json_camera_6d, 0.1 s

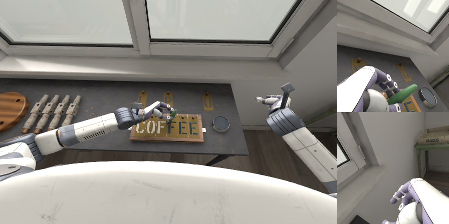R 431 -64 594, -15 -33 93, 98 -17 10, 21, tips 15 22 124, 15 72 125, 6 43 74, -10 40 66, -22 39 60. L 14 14 644, 88 39 27, -18 80 -57, 15, tips 16 -31 125, 24 -60 126, 6 -61 125, -10 -43 56, -22 -42 51. Base. Head 4 60. Camera 1439, 0 -50 -87
{"right": {"position": [0.431, -0.064, 0.594], "rotation": [-0.125, -0.927, -0.353, 0.981, -0.169, 0.096], "gripper": 0.021, "thumb": [0.015, 0.022, 0.124], "index": [0.015, 0.072, 0.125], "middle": [0.006, 0.043, 0.074], "ring": [-0.010, 0.040, 0.066], "little": [-0.022, 0.039, 0.060]}, "left": {"position": [0.014, 0.014, 0.644], "rotation": [0.440, -0.455, -0.774, -0.184, 0.798, -0.574], "gripper": 0.015, "thumb": [0.016, -0.031, 0.125], "index": [0.024, -0.060, 0.126], "middle": [0.006, -0.061, 0.125], "ring": [-0.010, -0.043, 0.056], "little": [-0.022, -0.042, 0.051]}, "base": [0.000, 0.000, 0.000], "head": [0.071, 1.048]}

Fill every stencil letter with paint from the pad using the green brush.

{"right": {"position": [0.431, -0.064, 0.594], "rotation": [-0.125, -0.927, -0.353, 0.981, -0.169, 0.096], "gripper": 0.021, "thumb": [0.015, 0.021, 0.124], "index": [0.015, 0.073, 0.125], "middle": [0.006, 0.043, 0.075], "ring": [-0.010, 0.040, 0.066], "little": [-0.021, 0.039, 0.059]}, "left": {"position": [0.013, 0.015, 0.643], "rotation": [0.446, -0.456, -0.770, -0.181, 0.796, -0.577], "gripper": 0.000, "thumb": [0.017, -0.052, 0.118], "index": [0.022, -0.049, 0.122], "middle": [0.006, -0.053, 0.121], "ring": [-0.010, -0.043, 0.056], "little": [-0.021, -0.041, 0.052]}, "base": [0.000, 0.000, 0.000], "head": [0.071, 1.048]}
